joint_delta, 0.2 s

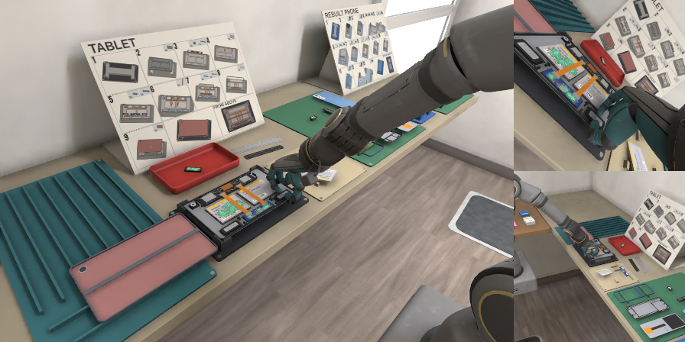R joints 21 9 5 128 52 12 -65, 465 -68 874, 0 0 -100, 100 2 0, 5, tips 16 26 91, 16 50 92, 6 38 53. Torso joints 492. Base. Camera 127 355 1303, 58 -58 -57, -69 -72 4

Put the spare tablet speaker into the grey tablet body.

R524517526502550485445495t501511495i501491495m500500500 B500500500
